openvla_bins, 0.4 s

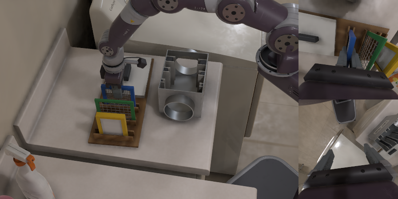R 361 -326 1357, 5 64 77, -79 49 -36, 94. L -103 -24 1429, 5 64 77, -14 76 -63, 15. Base. Camera 1174, -5 -64 -77

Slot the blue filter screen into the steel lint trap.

128 128 128 128 128 128 255 127 117 114 128 128 128 1 128 128 128
